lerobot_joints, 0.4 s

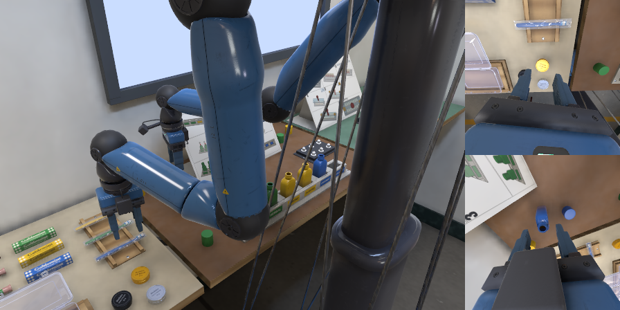R joints -29 28 66 0 -94 136, 538 36 135, 0 0 -100, -96 30 0, 54. L joints 20 -13 120 0 -107 147, 334 309 148, 0 0 -100, -22 -97 0, 45. Torso joints 831. Base. Camera -325 531 710, 66 -57 -49, -66 -75 -2
{"right_j1.pos": -28.8, "right_j2.pos": 28.1, "right_j3.pos": 66.1, "right_j4.pos": 0.1, "right_j5.pos": -94.3, "right_j6.pos": 136.0, "right_grip.pos": 57, "left_j1.pos": 20.1, "left_j2.pos": -12.9, "left_j3.pos": 120.1, "left_j4.pos": 0.0, "left_j5.pos": -106.9, "left_j6.pos": 147.0, "left_grip.pos": 48, "t1.pos": 831.2, "forward.pos": 0.0, "left.pos": 0.0, "turn_left.pos": 0.0}

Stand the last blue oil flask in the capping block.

{"right_j1.pos": -28.8, "right_j2.pos": 29.0, "right_j3.pos": 59.9, "right_j4.pos": 0.1, "right_j5.pos": -89.0, "right_j6.pos": 135.5, "right_grip.pos": 52, "left_j1.pos": 20.1, "left_j2.pos": -12.9, "left_j3.pos": 120.1, "left_j4.pos": 0.0, "left_j5.pos": -106.9, "left_j6.pos": 147.0, "left_grip.pos": 48, "t1.pos": 831.1, "forward.pos": -0.1, "left.pos": 0.0, "turn_left.pos": 0.0}
